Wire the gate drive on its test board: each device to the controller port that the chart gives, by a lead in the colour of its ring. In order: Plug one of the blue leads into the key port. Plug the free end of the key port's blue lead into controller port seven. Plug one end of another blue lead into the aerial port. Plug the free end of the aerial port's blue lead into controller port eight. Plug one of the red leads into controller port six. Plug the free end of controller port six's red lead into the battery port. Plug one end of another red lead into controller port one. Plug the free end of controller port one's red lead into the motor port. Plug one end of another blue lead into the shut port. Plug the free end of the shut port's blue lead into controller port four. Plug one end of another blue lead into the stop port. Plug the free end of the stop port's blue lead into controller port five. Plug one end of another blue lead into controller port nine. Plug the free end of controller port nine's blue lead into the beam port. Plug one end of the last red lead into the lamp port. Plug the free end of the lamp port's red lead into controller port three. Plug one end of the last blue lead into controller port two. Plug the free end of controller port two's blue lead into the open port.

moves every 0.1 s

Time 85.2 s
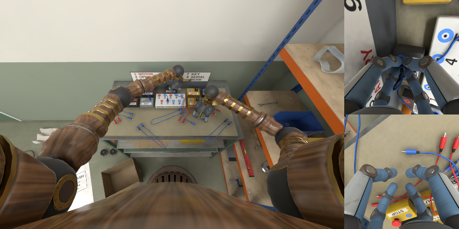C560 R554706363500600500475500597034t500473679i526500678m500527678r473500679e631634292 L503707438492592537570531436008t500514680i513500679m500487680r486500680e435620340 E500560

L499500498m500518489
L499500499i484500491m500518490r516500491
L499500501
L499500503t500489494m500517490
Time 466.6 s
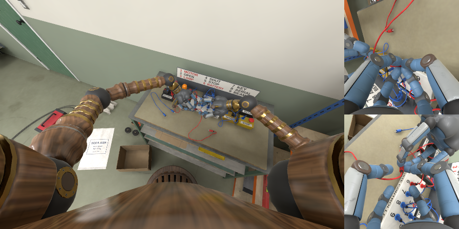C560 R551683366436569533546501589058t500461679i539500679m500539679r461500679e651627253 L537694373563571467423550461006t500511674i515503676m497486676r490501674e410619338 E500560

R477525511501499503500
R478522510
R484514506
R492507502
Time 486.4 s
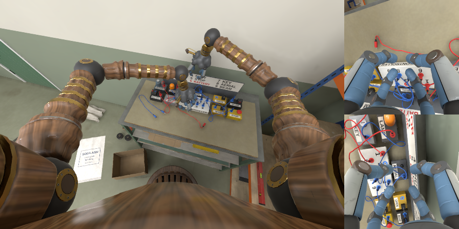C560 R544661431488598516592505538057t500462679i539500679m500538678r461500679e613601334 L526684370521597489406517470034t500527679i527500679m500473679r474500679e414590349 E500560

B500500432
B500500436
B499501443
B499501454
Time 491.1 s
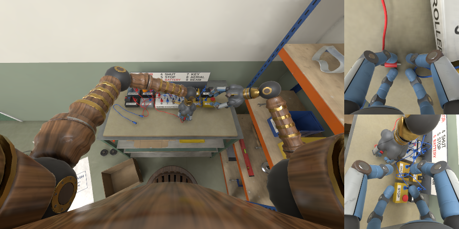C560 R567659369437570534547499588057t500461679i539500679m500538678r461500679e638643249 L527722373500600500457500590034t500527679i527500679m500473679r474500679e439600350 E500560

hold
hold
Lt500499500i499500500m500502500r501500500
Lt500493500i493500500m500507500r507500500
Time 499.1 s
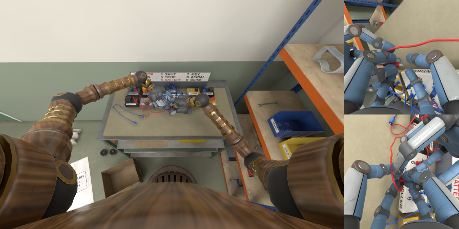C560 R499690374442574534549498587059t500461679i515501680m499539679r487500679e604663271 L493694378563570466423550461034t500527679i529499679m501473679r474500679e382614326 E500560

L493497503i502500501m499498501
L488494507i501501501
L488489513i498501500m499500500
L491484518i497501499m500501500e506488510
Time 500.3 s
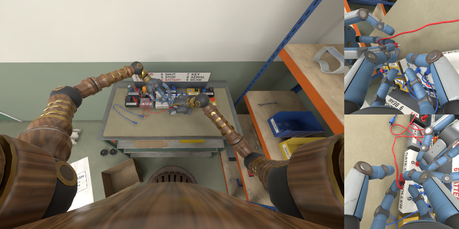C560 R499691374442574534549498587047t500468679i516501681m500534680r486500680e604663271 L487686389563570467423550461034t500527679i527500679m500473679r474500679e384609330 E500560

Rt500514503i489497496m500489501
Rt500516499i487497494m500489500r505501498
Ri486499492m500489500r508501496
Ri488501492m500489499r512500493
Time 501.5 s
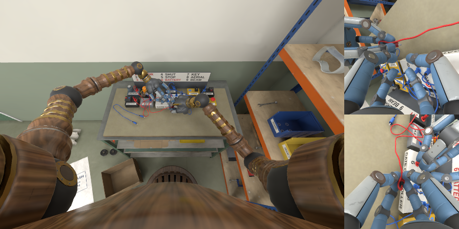C560 R499691374442574534549498587009t500486680i514500681m500515682r486500681e604663271 L487686389563570467423550461034t500527679i527500679m500473679r474500679e384609330 E500560

Rt500506497i491500495m500489495r510500495
Rt500515492i478500487m500477487r523500487
Rt500523486i468500477m500466477r534500477
Rt500525483i464500473m499462472r537500473
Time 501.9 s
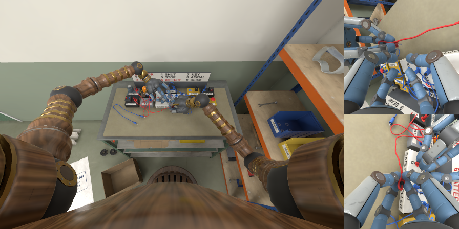C560 R499691374442574534549498587008t500487680i514500681m501514681r487500681e604663271 L487686389563570467423550461034t500527679i527500679m500473679r474500679e384609330 E500560

Ri464500474m499462473
hold
Rt500524484
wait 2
R500493503499500498500 L491497496501499503500
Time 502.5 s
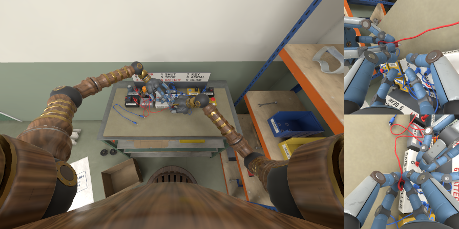C560 R499691374442574534549498587007t500487680i513500680m501514681r487500681e604663271 L486686389562571467423550461034t500527679i527500679m500473679r474500679e384609330 E500560

R500488508498501497500 L482496493502499505500
R498490514496502495500e498490535 L474496491504499508500e481483496
R497494520495503493500e503481548 L470497490504499511500e479477496
R497494523495503492500e506472556 L469497490505498512500e479476495
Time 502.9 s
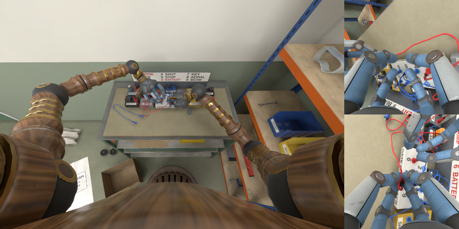C560 R499687382450581530551500586007t500487680i513500680m501514681r487500681e604658285 L475685386553580472417541462034t500527679i527500679m500473679r474500679e375602327 E500560

R498493524495504492500e501471554 L470498490505498512500e481476495
R498494526494505491500e491471553 L468501489505498514500e483473496
R497496529492506489500e483469555 L466503487507497517500
R496497531492506487500e476466556 L465505487508497518500
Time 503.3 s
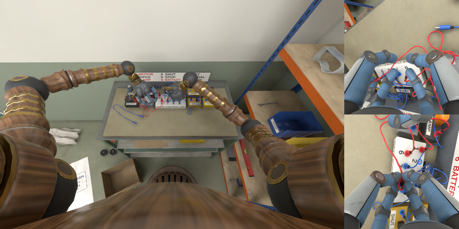C560 R498686394466591524558501582007t500487680i513500680m501514681r487500681e601645308 L459686381534592483412526461034t500527679i527500679m500473679r474500679e365589324 E500560

R496498531492506486500e471465554 L466507488507497518500
R496500534492507485500e465462552 L472518490507497517500
R496501537492507484500e457460549 L479530491508497517500
R496503539493507484500e449460544 L484535492508497516500
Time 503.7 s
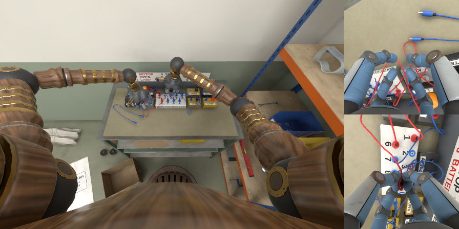C560 R497686410490599513565497576007t500487680i513500680m501514681r487500681e586629331 L447697378510599495409507458034t500527679i527500679m500473679r473500679e364580325 E500560

R497512534494507486500e446472531 L490530495506498512500
R499525527495506488500 L497523497503499508500
R502530517497504491500 L501515498502499505500
R504524508500502495500 L502506498
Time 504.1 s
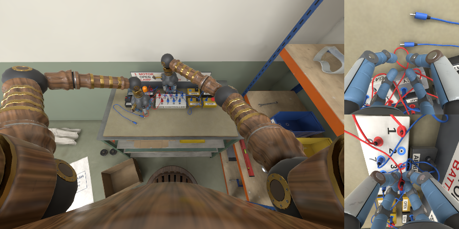C560 R496696420506600505570492571007t500487680i513500680m501514681r487500681e566619340 L445706377500600500410500457034t500527679i527500679m500473679r473500679e369582328 E500560

R505516501
hold
R503502499
hold
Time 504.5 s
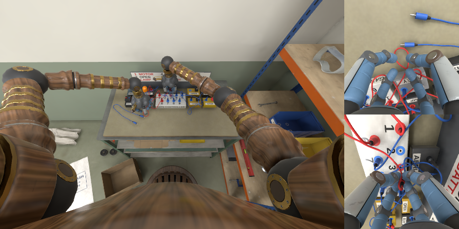C560 R497699421507600506570491571007t500487680i513500680m501514681r487500681e564620340 L445706377500600500410500457034t500527679i527500679m500473679r473500679e369583328 E500560

hold
hold
R501499498
R502499498 L503499498
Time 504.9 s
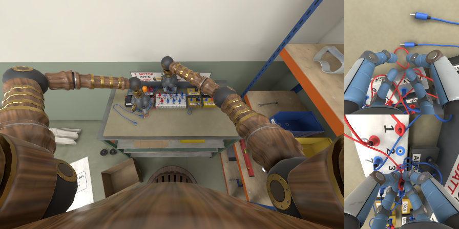C560 R497700421507600506570491571007t500487680i513500680m501514681r487500681e564620340 L445706377500600500410500457034t500527679i527500679m500473679r473500679e369583328 E500560

hold
hold
hold
R496501495
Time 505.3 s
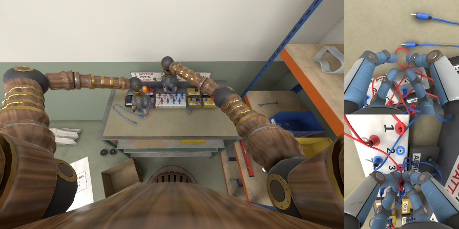C560 R497700421507600506570491571007t500487680i513500680m501514681r487500681e564621340 L445706377500600500410500457034t500527679i527500679m500473679r473500679e369583328 E500560

R492502492
R492507492
R496511494
R499512496
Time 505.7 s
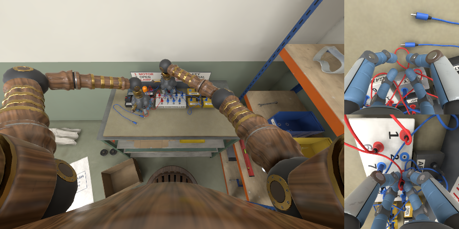C560 R494704418507600506570490571007t500487680i513500680m501514681r487500681e562622339 L445706377500600500410500457034t500527679i527500679m500473679r473500679e369583328 E500560

R500511498
hold
R501502499
hold
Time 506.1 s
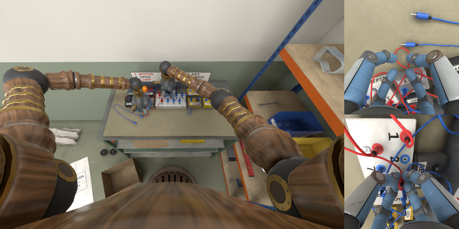C560 R494706418507600506570491571007t500487680i513500680m501514681r487500681e561623338 L445706377500600500410500457034t500527679i527500679m500473679r473500679e369583328 E500560

hold
R501501498
R502502499
R506501503
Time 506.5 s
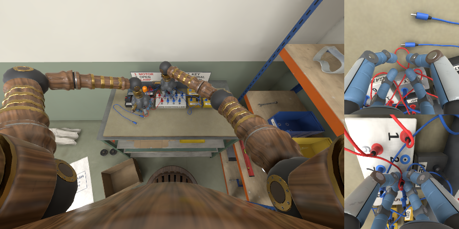C560 R494707418507600506570491571007t500487680i513500680m501514681r487500681e561623338 L445706377500600500410500457034t500527679i527500679m500473679r473500679e369583328 E500560

R510500506
R512499508e498492504
R512499508e498492505
R512499509
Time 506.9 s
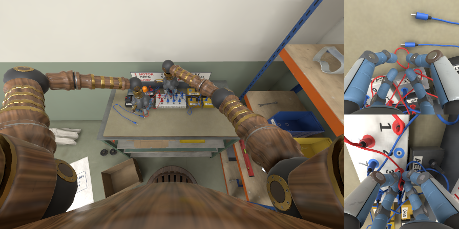C560 R498707422507600506570491571007t500487680i513500680m501514681r487500681e562622339 L445706377500600500410500457034t500527679i527500679m500473679r473500679e369583328 E500560

R511499507
R508496504
R503492500
R500486497
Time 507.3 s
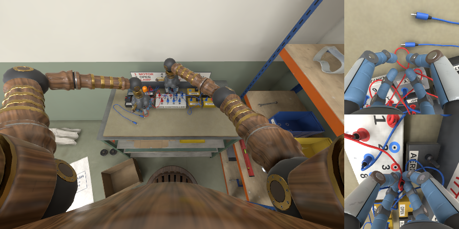C560 R500705424507600506570491571007t500487680i514500680m501514681r487500681e563621340 L445706377500600500410500457034t500527679i527500679m500473679r473500679e369583328 E500560

R498483496
R495485494
R494490491
R494496492
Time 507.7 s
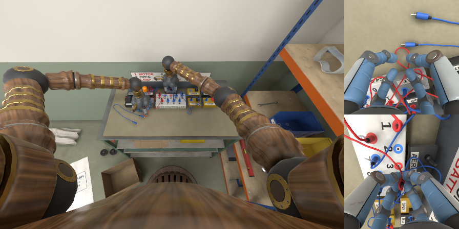C560 R498699422507600507570490571007t500487680i513500680m501514681r487500681e564620340 L445706377500600500410500457034t500527679i527500679m500473679r473500679e369583328 E500560

R495500494
R497501496
R500500497
hold
hold
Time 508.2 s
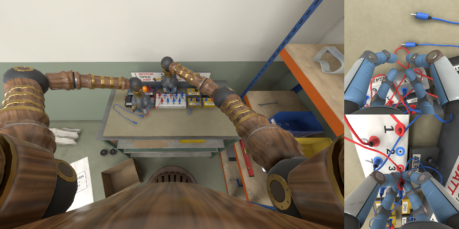C560 R497700421507600506570491571007t500487680i513500680m501514681r487500681e564621340 L445706377500600500410500457034t500527679i527500679m500473679r473500679e369583328 E500560

R501505499
R501511499
R501513498
R500511498
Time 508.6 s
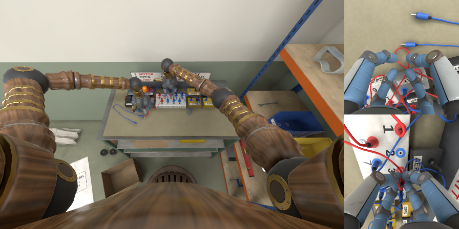C560 R497704421507600506570491571007t500487680i513500680m501514681r487500681e562622339 L445706377500600500410500457034t500527679i527500679m500473679r473500679e369583328 E500560

R500509499e493497502
R501507499
R502504499
R502504498
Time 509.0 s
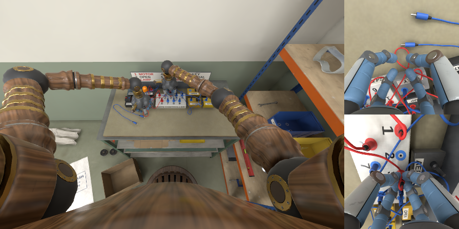C560 R496707421507600506570491571007t500487680i513500680m501514681r487500681e561622339 L445706377500600500410500457034t500527679i527500679m500473679r473500679e369583328 E500560

hold
hold
R501504499
hold
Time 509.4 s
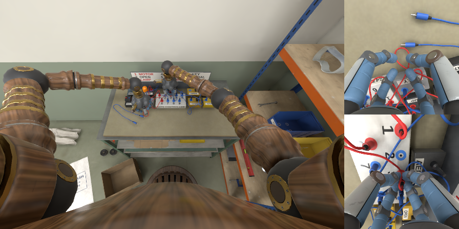C560 R496707421507600506570491571007t500487679i513500680m501514681r487500681e561622340 L445706377500600500410500457034t500527679i527500679m500473679r473500679e369583329 E500560

R501503498
R501499498
R502496499
R502496498
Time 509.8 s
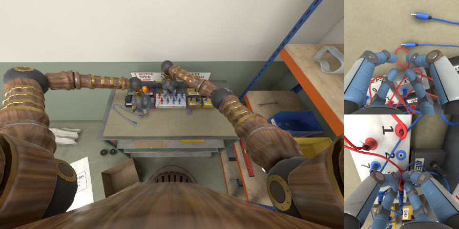C560 R496707421507600506570491571007t500487680i514500680m501514681r487500681e562622339 L445706377500600500410500457034t500527679i527500679m500473679r473500679e369583328 E500560

R503497496
R503501496
R502503498
R501504499 L501499499
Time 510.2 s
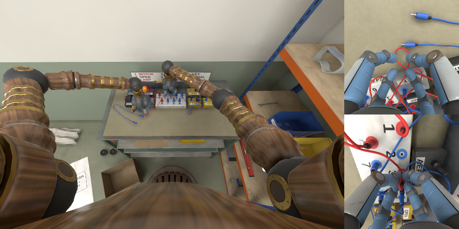C560 R497707420507600506570491571007t500487680i514500680m501514681r487500681e562623339 L445706377500600500410500457034t500527679i527500679m500473679r473500679e369583328 E500560

R500504499
hold
hold
hold
R501502499t500532477i454500462m499453461r546500462
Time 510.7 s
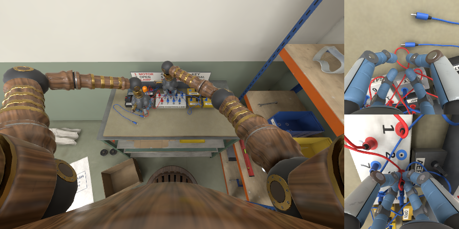C560 R497707421507600506570490571007t500487680i513500680m501514681r487500681e562623339 L445706377500600500410500457034t500527679i527500679m500473679r473500679e369583328 E500560

Rt500534475i452500459m499450457r548500458
R501504499t500534474i452500458m499450456r549500457
R501507499
R501510498
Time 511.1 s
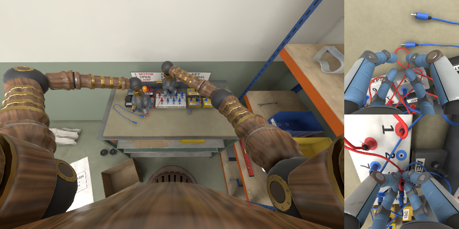C560 R497708421507600506570491571006t500488679i513500680m501514681r487500680e561623339 L445706377500600500410500457034t500527679i527500679m500473679r473500679e369583329 E500560

R501512498
R501514499
R502513499
R502514498
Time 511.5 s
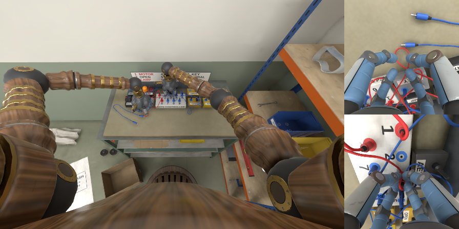C560 R496709422507600507570490571006t500488679i513500680m501513681r487500680e560623340 L445706378500600500410500457034t500527679i527500679m500473679r473500679e369583330 E500560

hold
hold
R502507498
R502501498
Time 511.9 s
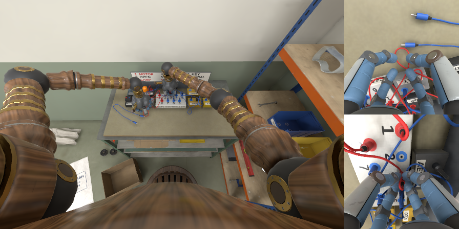C560 R497709422507600507570490571006t500488679i513500680m501513681r488500680e560623340 L445706378500600500410500457034t500527679i527500679m500473679r473500679e369583330 E500560

R502499498
R502497497
hold
hold
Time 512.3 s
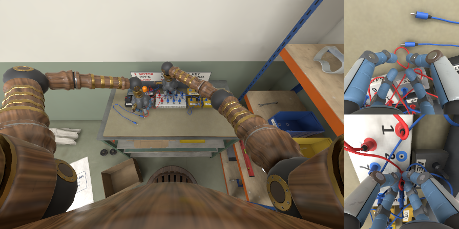C560 R497709420507600506570491571006t500488679i513500680m501513681r487500680e561623338 L445706377500600500410500457034t500527679i527500679m500473679r473500679e369583328 E500560

hold
hold
R501499498t500533475i452500459m499451457r548500458 L500503495
Rt500520484i467500473m499465472r533500473 L499508491
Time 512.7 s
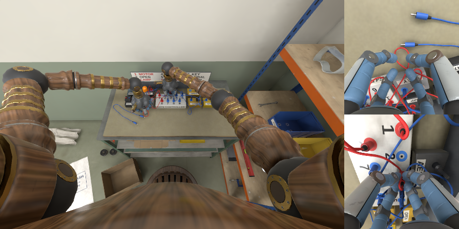C560 R497709420507600506570491571006t500488679i513500680m501513681r487500680e561624338 L445706376500600500410500457034t500527679i527500679m500473679r473500679e369583328 E500560

Rt500494496i499500492m499498491r501500492 L496516486
Rt500480499i522500498m499522498r477500498 L494523484
Rt500474501i526501500m499527500r472500500 L496527486
R501496498t500474502i526500502m499528502r470500502 L498527491
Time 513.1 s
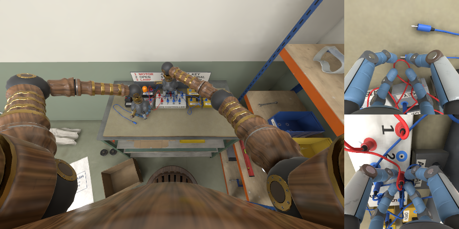C560 R497709420507600506570491571038t500470678i528500677m500528677r473501677e562623338 L443716371500600500410500457034t500527679i527500679m500473679r473500679e367589325 E500560

R501494498t500482501i512500502m500513502r478499502 L500519495
R500487498t500489500i503500501m500503501r485499501 L501509498e506506503
R499469496500500501500i499500501e506489506 L501503499
R498454494501499502500t500499501m500498500r496499501e514488507
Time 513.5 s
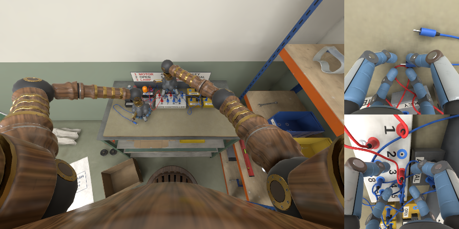C560 R496703420506600507570491571068t500452678i540500679m500540679r452501678e564622339 L443721370500600500410500457033t500527679i527500679m501474678r474501678e368592325 E500560

R496452487503497507500t500504501i499500500r500499501e526498499
R495460479504495512500t500508501r505499501e535511489 Lr498498501
R494470471506494515500t500508500r509500500e539521480 Lm499498501
R491482461508492517500r509500500 Lr498498501
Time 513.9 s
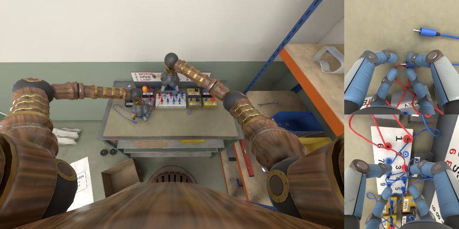C560 R493685412490599514566496575061t500459679i539500679m500539679r455500679e579626335 L442721371500600500410500457033t500527679i527500679m501474678r474501678e368592325 E500560

R488491454508491519500 Lm498498501
R487494451509492519500e530544451 Lr498497501
R487494451510492519500e525543445 Lr497497501
R487495451510492518500e517543439
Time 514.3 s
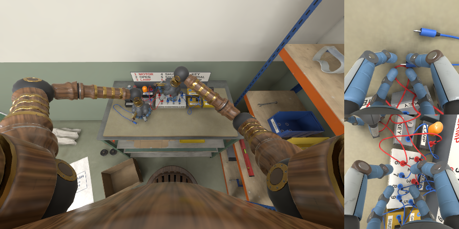C560 R486681393462589525556501583058t500461679i539500679m500539679r461500679e593645313 L442721371500600500410500457033t500527679i527500679m500474678r474500678e368592325 E500560

R487495454509493516500e509539441 Lm499497501
R487495458508494513500e503533446
R488495461507495512500e499528449 Lr498498502
R490496468506497509500e498520459 Lm499497502
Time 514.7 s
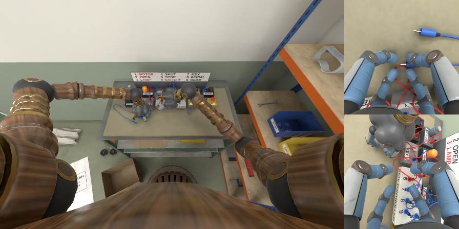C560 R480678375442575532548501588058t500461679i539500679m500539679r461500679e595661288 L442721371500600500410500457034t500527679i527500679m500474678r474500678e368593326 E500560

R493497476504498505500e498512473 Lr497498502
R496498486
R499499495500499501500
R501500499
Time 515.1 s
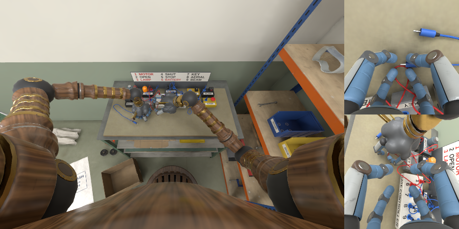C560 R478677368438570534547499588058t500461679i539500679m500539679r461500679e595664280 L442721371500600500410500457034t500527679i527500679m500473679r474500679e368593326 E500560

hold
Lt500498500i499500500m499499502r499499502
L500502499t500492500i493500500m499506501r506500501
L500501499t500493500i494500500m500505500r505500500
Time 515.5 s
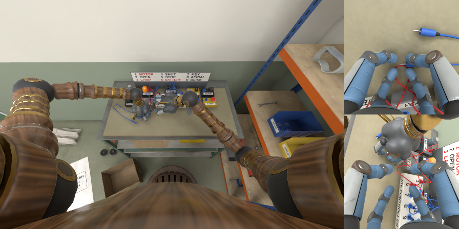C560 R478677368437570533547500589058t500461679i539500679m500539679r461500679e595664280 L442721371500600501410500457030t500524679i525500679m501475679r475500679e368592326 E500560

Lt500496498i493500497m499506497r507500497
Lt500497500i497500500m499504500r504500500
Lt500499500i496500500m499505500r502500500
Lt500501500r499500500
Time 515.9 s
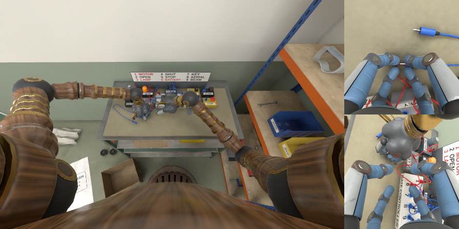C560 R478677368437571533547500589058t500461679i539500679m500539679r461500679e595664280 L442721371500600500410500457021t500520679i520500678m501479679r479500679e368592325 E500560

Lt500498499i499500500m499502499r502500499
Lt500494497i495500497m499507496r508500496
L500501498t500493497i495500496m500507496r510500496
Li495500497
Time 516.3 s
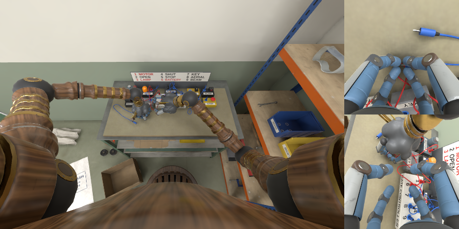C560 R478677368437571533547500589058t500461679i539500679m500539679r461500679e595664280 L442721371500600500410500457012t500517678i515500676m500485676r481499678e368592325 E500560

Lt500497499i499500499m500502499r505501498
Lt500502501i505500502m500495502r500502500
Lt500506501i509500503m500491503r495502501
Lt500507501i510500503m500490503r494502501
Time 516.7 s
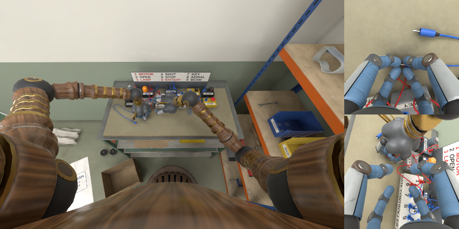C560 R478677368437571533547500589058t500461679i539500679m500539679r461500679e595664280 L442721371500600500410500457016t500519678i517500677m500483677r481499678e368592326 E500560

Lt500506501r494502502
Lt500503500r494501502
L501498499t500501500m500497501
L501495499t500499500r494501503
